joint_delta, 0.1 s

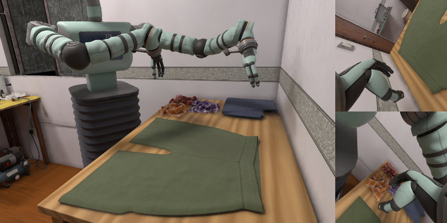R joints 83 3 -62 91 117 -85 -6, 248 204 1010, -1 0 -100, -64 77 0, 50, tips 13 8 105, 17 70 105, 4 70 105. L joints 55 57 -25 69 96 -77 -19, 641 381 1012, 22 21 -95, -71 71 -1, 50, tips 13 -8 104, 18 -71 105, 3 -71 105. Torso joints 272. Base. Camera 1142 -240 1160, -83 46 -31, 49 87 -4

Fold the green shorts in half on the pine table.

R526506498514501509516501t500500500i500500500m500500500 L502518509527508491517501i500499500 T476 B500500500
